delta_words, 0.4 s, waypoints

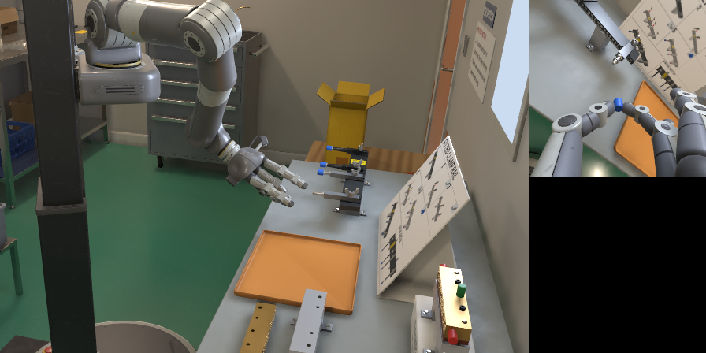R 83 649 1422, 79 59 -16, 24 -55 -80, 10, tips 0 -16 175, 30 95 176, 0 17 177, -30 94 177. Base. Camera 730, 2 38 92, 100 -5 0

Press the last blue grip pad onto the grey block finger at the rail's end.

R right 11 up 1 away 22 tipaway 18 cw 13 tipright 12 close 10t500521491i500499500m500464481r500500500
